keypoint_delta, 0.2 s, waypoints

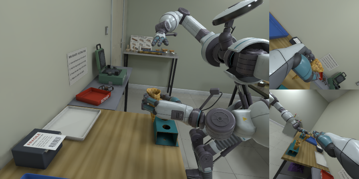R 161 178 1017, -13 92 -38, -28 -40 -87, 35, tips 72 128 92, 38 177 119, 6 190 126. L 102 276 585, -33 9 94, 94 -3 34, 43, tips 21 -26 154, 30 -90 155, 6 -88 154. Base. Camera 494, 3 39 92, 100 -7 0

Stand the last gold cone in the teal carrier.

R499500500500501500500501500t500500500i500500500m500500500 L526514492536476497559472527t501494499i500505500m500501499 B500500500
